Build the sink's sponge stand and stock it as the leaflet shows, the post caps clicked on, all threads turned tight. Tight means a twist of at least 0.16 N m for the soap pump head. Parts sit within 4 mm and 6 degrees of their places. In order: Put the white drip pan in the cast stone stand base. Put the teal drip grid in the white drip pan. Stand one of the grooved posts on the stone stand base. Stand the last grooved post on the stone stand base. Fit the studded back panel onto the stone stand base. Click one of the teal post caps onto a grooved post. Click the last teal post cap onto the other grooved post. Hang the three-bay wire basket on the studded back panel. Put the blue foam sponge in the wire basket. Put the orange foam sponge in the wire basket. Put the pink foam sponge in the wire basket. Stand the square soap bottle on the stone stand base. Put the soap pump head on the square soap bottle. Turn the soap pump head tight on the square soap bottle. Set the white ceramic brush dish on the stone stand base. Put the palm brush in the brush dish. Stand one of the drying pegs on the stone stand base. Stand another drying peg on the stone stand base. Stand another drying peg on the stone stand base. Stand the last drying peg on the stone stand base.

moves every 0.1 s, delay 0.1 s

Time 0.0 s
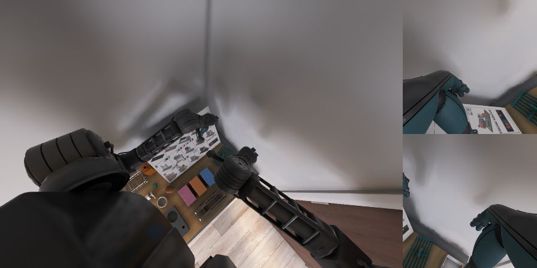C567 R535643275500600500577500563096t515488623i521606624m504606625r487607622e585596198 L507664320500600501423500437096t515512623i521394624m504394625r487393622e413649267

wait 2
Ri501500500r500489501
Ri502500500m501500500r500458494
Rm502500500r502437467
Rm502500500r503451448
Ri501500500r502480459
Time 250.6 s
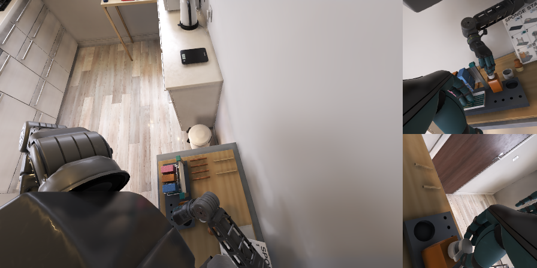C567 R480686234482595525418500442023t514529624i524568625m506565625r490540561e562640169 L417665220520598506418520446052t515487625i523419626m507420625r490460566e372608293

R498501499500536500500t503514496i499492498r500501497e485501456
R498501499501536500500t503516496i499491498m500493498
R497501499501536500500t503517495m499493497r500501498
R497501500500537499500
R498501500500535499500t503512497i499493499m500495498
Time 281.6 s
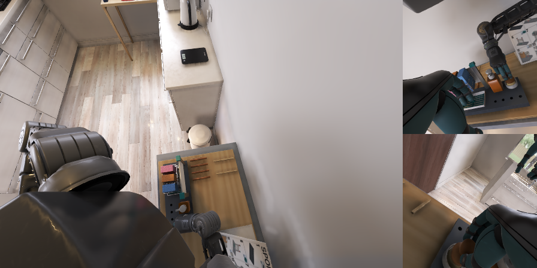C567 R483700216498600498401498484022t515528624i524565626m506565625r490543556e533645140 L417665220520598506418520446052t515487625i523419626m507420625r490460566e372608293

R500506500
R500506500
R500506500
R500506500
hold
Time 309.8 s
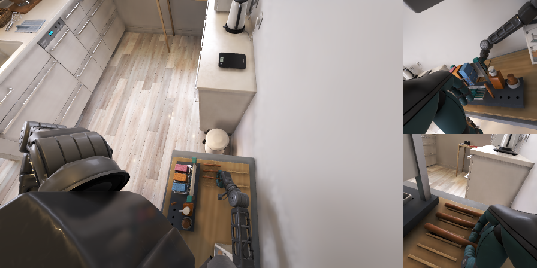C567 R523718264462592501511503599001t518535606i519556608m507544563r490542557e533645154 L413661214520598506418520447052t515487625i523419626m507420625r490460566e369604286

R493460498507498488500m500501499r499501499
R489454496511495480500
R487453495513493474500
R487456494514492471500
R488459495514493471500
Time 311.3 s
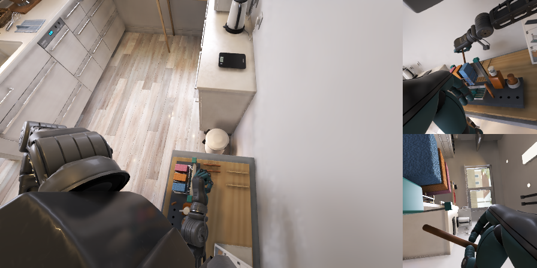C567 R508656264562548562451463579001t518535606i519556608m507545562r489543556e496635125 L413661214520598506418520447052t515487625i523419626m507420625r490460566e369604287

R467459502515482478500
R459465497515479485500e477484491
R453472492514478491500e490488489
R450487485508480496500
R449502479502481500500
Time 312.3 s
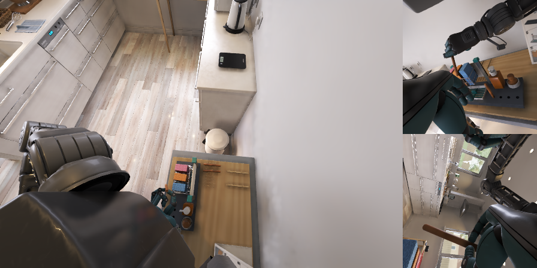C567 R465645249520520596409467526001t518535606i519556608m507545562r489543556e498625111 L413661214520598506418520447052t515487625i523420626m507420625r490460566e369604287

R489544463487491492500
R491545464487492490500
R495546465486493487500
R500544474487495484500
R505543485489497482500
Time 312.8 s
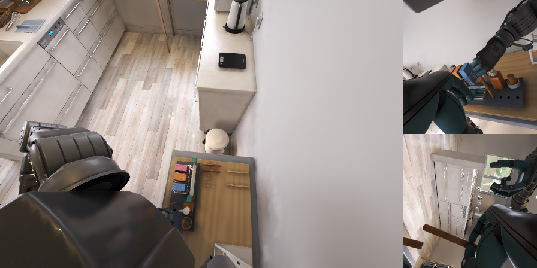C567 R459671228510543590401492515001t518535606i519556608m507545562r489543556e504619103 L413661214520598506418520447052t515487625i523419626m507420625r490460566e369604287

R507539495493499484500
R505533499495500489500
R503520501497500494500
R501508500
hold
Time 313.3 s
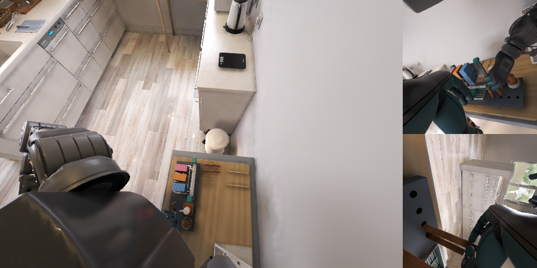C567 R461687226518548586402513513001t518535606i519556608m507545562r489543556e491617105 L413661214520598506418520447052t515487625i523419626m507420625r490460566e369604286

hold
hold
R499500500501502502500
R498501500501503504500
R498503502
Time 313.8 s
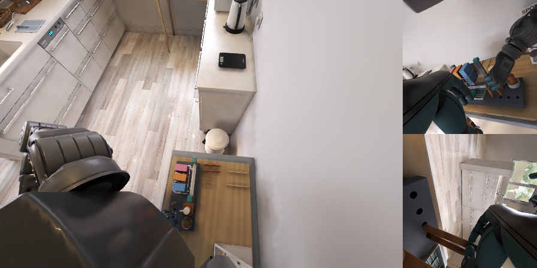C567 R461688226519548585402512515001t518535606i519556608m507545562r489543556e492617105 L413661214520598506418520447052t515487625i523419626m507420625r490460566e369604287

R498504505
R498504506
R498504505
R498504505
R499504505500500501500
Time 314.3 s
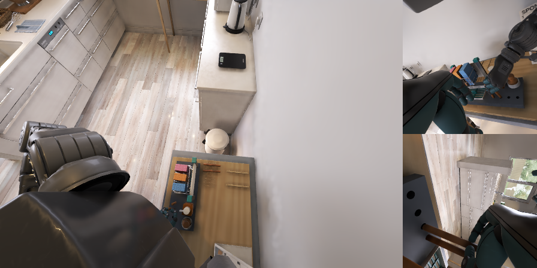C567 R460690228519549585402510516001t518535606i519556608m507545562r489543556e492619107 L413661214520598506418520447052t515487625i523419626m507420625r490460566e369604287

R500502501503500502500
R501500496506500502500
R502498495507500503500
R502500494506500503500
R501499497505500502500e573521523
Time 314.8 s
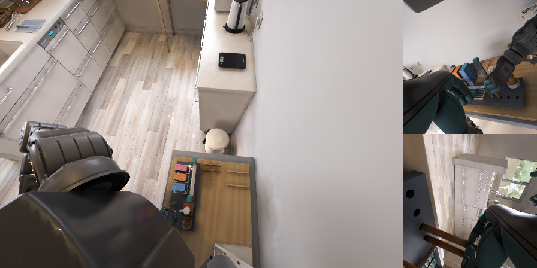C567 R460690228517543589402506516001t517535606i519556608m507545562r489543556e505625108 L413661214520598506418520447052t515487625i523419626m507420625r490460566e369604287

R501500496504500501500
R504503492503500501500e566513535
R505504491e545506525
R505504494e519502510
Re503501502
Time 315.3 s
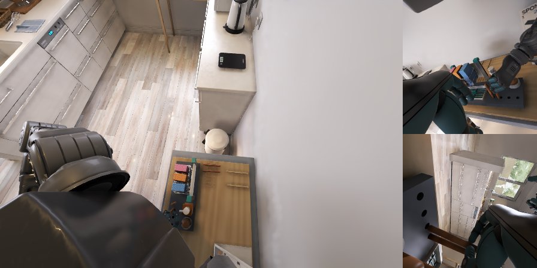C567 R462691225517538591402503517001t517534606i519556608m507545562r489543556e537632121 L414661214521598506418520447052t515487625i523419626m507420625r490460566e369604286

hold
hold
hold
hold
hold
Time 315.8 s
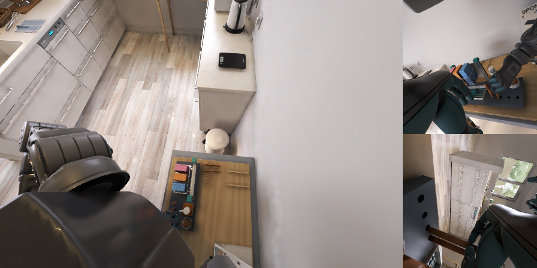C567 R462691225516538591401502517001t518534606i519556608m507545562r489543556e538632122 L413661214520598506418520447052t515487625i523419626m507420625r490460566e369604287

R500495501
R500491501
R499493501497500499500e488496489
R498496502494500498500t501501500i501496498m500500501r501500501e490498493
R498497504493500497500i500497499m500499503r501499502e502503505
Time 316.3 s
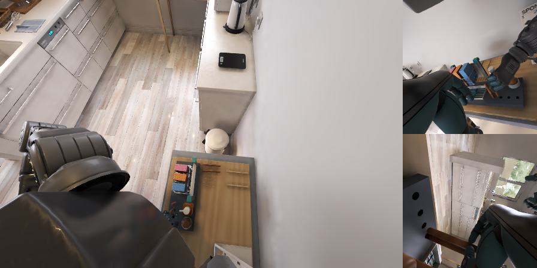C567 R462688225517540590401504517002t518534606i519556608m507545562r489543556e536631119 L413661214520598506418520447052t515487625i523419626m507420625r490460566e369604287

R499498505491499496500m500499504r500499503e515508519
R498500504490499496500r500499503
Rm500500502
hold
hold
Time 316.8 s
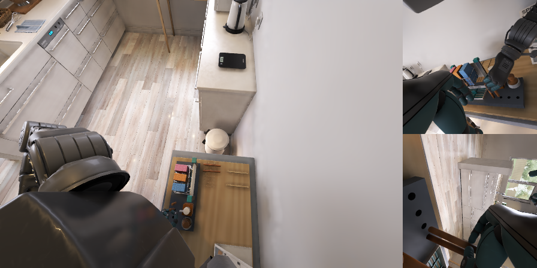C567 R461688227518550585402511515001t518534607i519556608m507544567r490542559e540634126 L413661214520598506418520447052t515487625i523419626m507420625r490460566e369604286

hold
R500500500495500499500
R501501500491501497500t500503498i501496498m500500501
R500502502t500504498
R498504503498500499500m499500500
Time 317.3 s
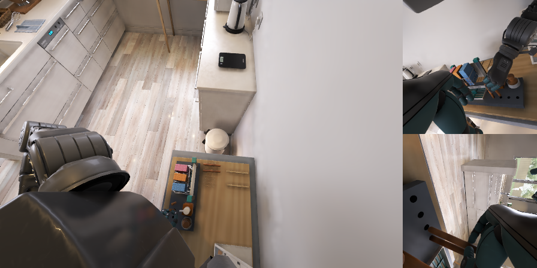C567 R461688227520556580402514515001t518534607i519556608m507544567r490542559e542635129 L413661214520598506418520447052t515487625i523419626m507420625r490460566e369604287

R498505504m500500499
R498504506
R498505505
R499505504
R501502500502500501500
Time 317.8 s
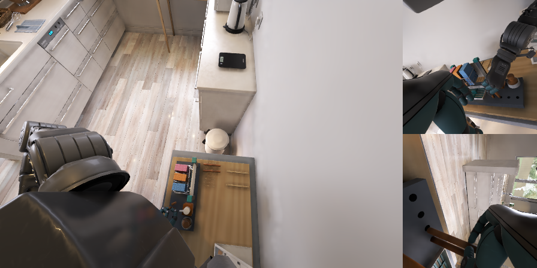C567 R460691229520556580402514515001t518534607i519556608m507544567r490542559e541637132 L413661214520598506418520447052t515487625i523419626m507420625r490460566e369604287

R502501496504500502500t500503499i500497498
R502501493506500502500m500500501
R502501493506500502500
R503500493506500502500r500500501
R503500493506500502500
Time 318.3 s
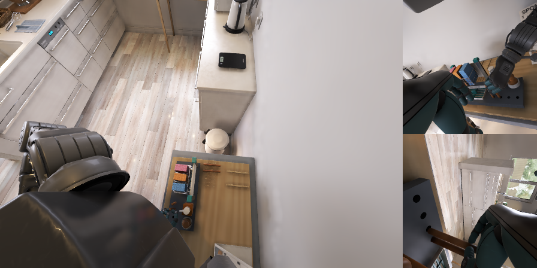C567 R461691227519550585402510516001t518534607i519556608m507544567r490542559e539634126 L413661214520598506418520447052t515487625i523419626m507420625r490460566e369604287

R501500495
hold
hold
hold
hold
R500495500
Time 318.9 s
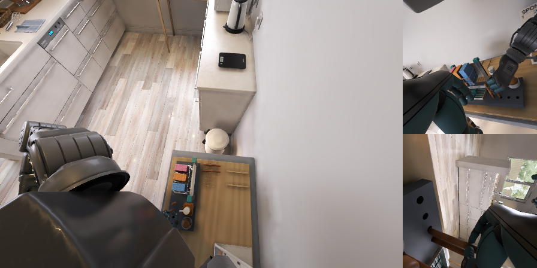C567 R461691225518547587402508516001t518534607i519556608m507544567r490542560e535632120 L413661214520598506418520447052t515487625i523419626m507420625r490460566e369604287

R500491500
R501492502497501499500
R500496503494501498500
R499498503492500497500
R499499501491500497500
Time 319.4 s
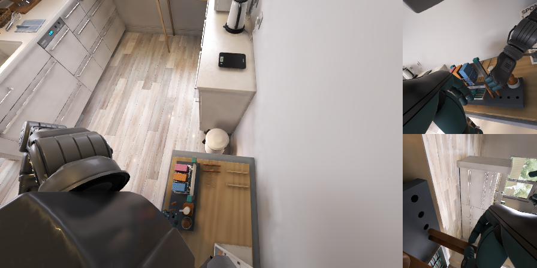C567 R462688225519549585402509517001t518534607i519556608m507544567r490542560e539633124 L413661214520598506418520447052t515487625i523419626m507420625r490460566e369604287

hold
hold
hold
hold
hold
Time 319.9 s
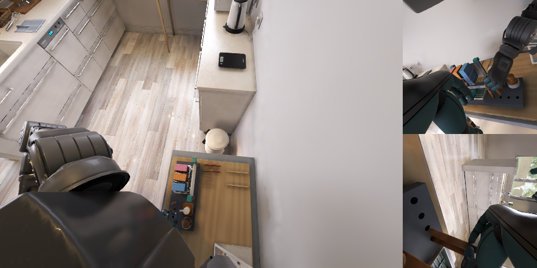C567 R461688226521556580402514516001t518534607i519556608m507544567r490542560e542634128 L413661214520598506418520447052t515487625i523419626m507420625r490460566e369604287

R500503501497502501500
R500505502495505503500
R499506504496504502500
R498505504
R498504506
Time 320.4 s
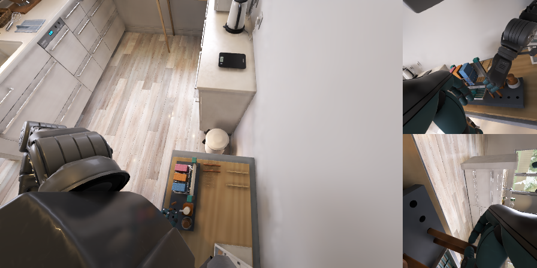C567 R461691227523560576403513519001t518534607i519556608m507544567r490542560e540635129 L413661214520598506418520447052t515487625i523419626m507420625r490460566e369604287

R498504505
R498505505
R499504504
R500503501503500501500e500499498
R502501496505500502500
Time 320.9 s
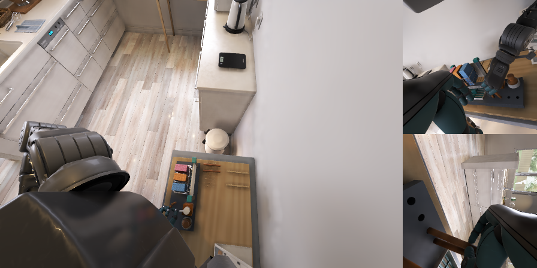C567 R460693229523560576403513519001t518534607i519556608m507544567r490542560e539637131 L413661214520598506418520447052t515487625i523419626m507420625r490460566e369604287

R502501493506500502500
R502500493506500502500
R502500493506500502500
R502500493506500502500
R501500495
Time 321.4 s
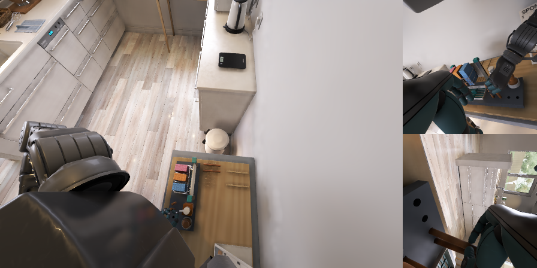C567 R461693227521553582402507520001t518534607i519556608m507544567r490542560e536634124 L413661214520598506418520447052t515487625i523419626m507420625r490460566e369604287

R500500498t500504498i500498500m500500501
hold
hold
hold
Rt500503498i501496498
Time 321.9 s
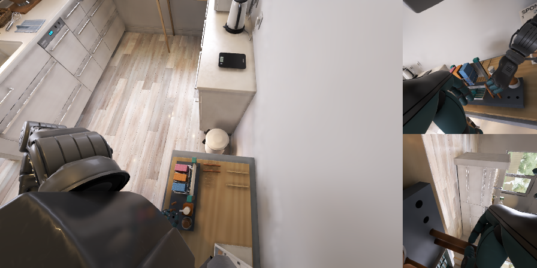C567 R462693225521551584402505521001t518534607i518557609m507544568r490542560e534633121 L413661214520598506418520447052t515487625i523419626m507420625r490460566e369604287

R500501500
R500503500
R500505500
R500505500
R500505500
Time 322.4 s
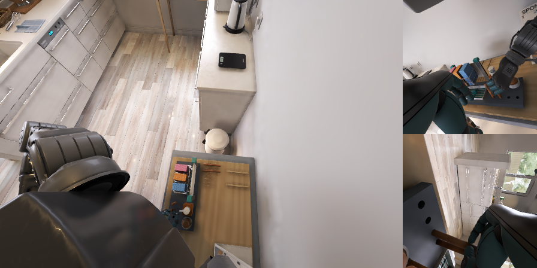C567 R462694225521551584402506521001t518534607i519556609m507544568r490542560e534633121 L413661214520598506418520447052t515487625i523419626m507420625r490460566e369604287

hold
hold
hold
Rt500502499i500498499
Rt500501500i500499500
Rt500498500i500502500
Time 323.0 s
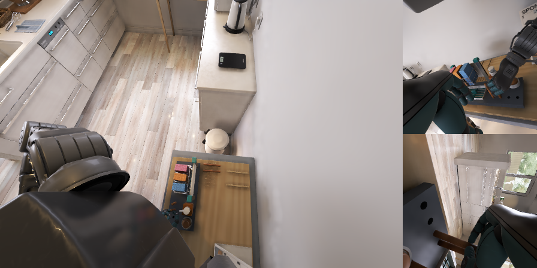C567 R462695225521551584402506521001t518534606i519556609m507544568r490542560e533633120 L413661214520598506418520447052t515487625i523419626m507420625r490460566e369604287

Rt500496500i500504500
Rt500493501i499509500m500500501r500500501
Rt500497500i499507499m500500503r500499503
Ri499504499m500500504r500499504
Ri500500499m500500504r500499504
